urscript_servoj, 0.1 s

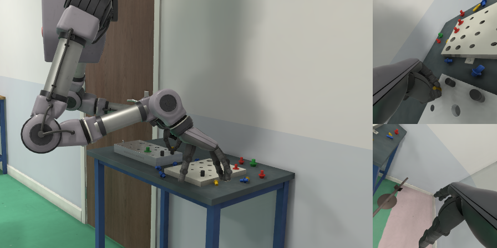R joints -25 12 134 0 -72 0, 335 -329 159, 1 -19 -98, 100 8 -1, 96, tips 15 -12 123, 26 105 124, 5 106 125, -16 106 122, -40 102 103. L joints -21 25 105 6 -45 12, 384 423 53, 6 17 -98, -100 0 -6, 6, tips 15 -37 125, 21 -57 125, 5 -59 126, -12 -43 56, -28 -41 51. Torso joints 614. Base. Camera 64 -1371 500, 20 96 -18, 98 -20 3
servoj([-0.4366, 0.2088, 2.3391, -0.0026, -1.2573, 0.0034]) # right
rq_move(0) # right
set_thumb([0.015, -0.012, 0.123]) # right
set_index([0.026, 0.105, 0.124]) # right
set_middle([0.005, 0.106, 0.125]) # right
set_ring([-0.016, 0.106, 0.122]) # right
set_little([-0.040, 0.102, 0.103]) # right
servoj([-0.3609, 0.4278, 1.8326, 0.0984, -0.7780, 0.2020]) # left
rq_move(238) # left
set_thumb([0.015, -0.037, 0.125]) # left
set_index([0.021, -0.057, 0.125]) # left
set_middle([0.005, -0.059, 0.126]) # left
set_ring([-0.012, -0.043, 0.056]) # left
set_little([-0.028, -0.041, 0.051]) # left
set_torso([0.614])
set_base([0.000, 0.000, 0.0000])

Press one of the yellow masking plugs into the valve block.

servoj([-0.4363, 0.2073, 2.3381, -0.0031, -1.2569, 0.0022]) # right
servoj([-0.3620, 0.4305, 1.8381, 0.0988, -0.7837, 0.2046]) # left
rq_move(237) # left
set_thumb([0.015, -0.038, 0.124]) # left
set_index([0.021, -0.058, 0.125]) # left
set_middle([0.005, -0.060, 0.125]) # left
